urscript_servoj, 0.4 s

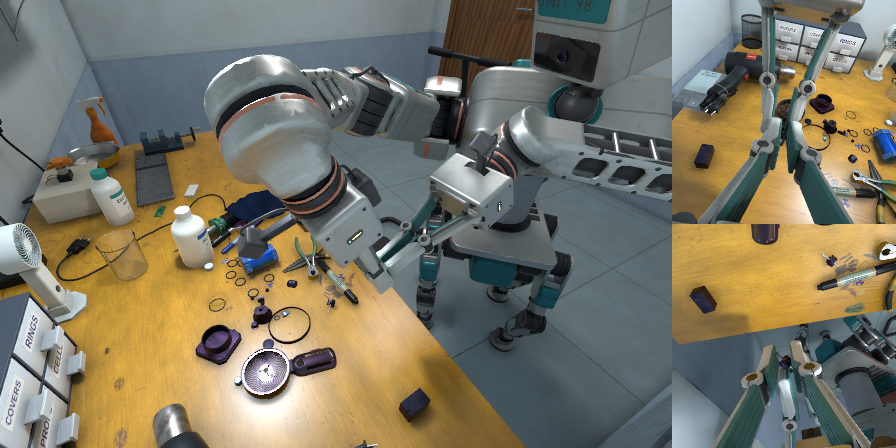R joints 160 22 -112 31 -119 165 163, 761 -302 904, -33 32 -89, -68 -73 -1, 15. L joints 149 -9 -86 84 -153 70 -134, 733 -285 915, 68 -58 -45, -66 -75 -4, 8. Torso joints 24. Camera 1067 -260 1234, -75 -24 -62, -31 95 0
servoj([2.7982, 0.3818, -1.9522, 0.5349, -2.0800, 2.8793, 2.8434]) # right
rq_move(228) # right
servoj([2.6069, -0.1528, -1.4930, 1.4606, -2.6734, 1.2217, -2.3396]) # left
rq_move(241) # left
set_torso([0.024])

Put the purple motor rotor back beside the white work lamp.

servoj([2.7895, 0.3719, -1.9375, 0.5108, -2.0820, 2.8611, 2.8588]) # right
rq_move(255) # right
servoj([2.6249, -0.1596, -1.4793, 1.5165, -2.6739, 1.2457, -2.3116]) # left
rq_move(255) # left
